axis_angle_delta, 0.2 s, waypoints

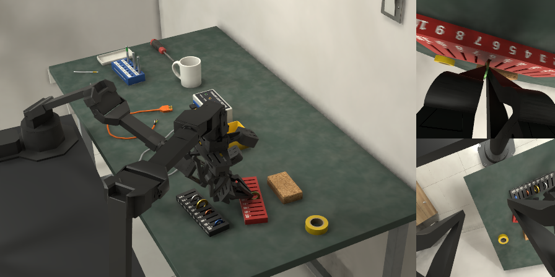R 364 -212 265, -10 0 -99, 2 100 -1, 66. L 555 -31 40, 79 -21 -58, 26 96 1, 2. Camera -90 -1452 1292, 29 78 -56, 93 -37 -4

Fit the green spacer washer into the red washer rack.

right position: 0.0 0.0 0.0
left position: -0.2 0.1 -0.4; rotation: -0.36 0.10 -0.93 0.7; gripper: 0.0
